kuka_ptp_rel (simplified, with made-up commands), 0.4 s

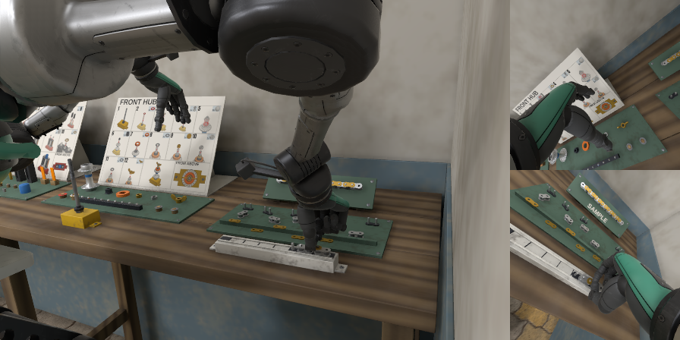R joints 38 98 -66 119 47 -29 50, 405 -403 34, 0 0 -100, 100 1 0, 0, tips 18 40 106, 19 50 107, 6 43 64, -9 41 57, -21 41 52. L joints 58 3 -34 88 12 -100 34, 589 24 223, 0 0 -100, -100 0 0, 96, tips 15 12 123, 21 -106 124, 4 -106 125, -13 -107 122, -28 -104 102. Torso joints 285. Base. Camera -210 -598 370, 86 43 -28, 43 -90 -6

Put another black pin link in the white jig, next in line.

R: PTP_REL {A1 0.31, A2 -1.38, A3 2.17, A4 -2.32, A5 4.94, A6 -1.19, A7 -4.96}
R: GRIP(7.2)
R: SET_thumb({thumb_x -1.0, thumb_y -15.8, thumb_z 4.2})
R: SET_index({index_x -3.2, index_y 18.3, index_z 3.4})
R: SET_middle({middle_x 0.1, middle_y 0.0, middle_z 7.2})
R: SET_ring({ring_x 0.1, ring_y -1.2, ring_z 6.1})
R: SET_little({little_x -0.3, little_y -1.0, little_z 7.5})
L: PTP_REL {A1 0.04, A2 -0.04, A3 -0.02, A4 -0.12, A5 -0.01, A6 0.05, A7 0.00}
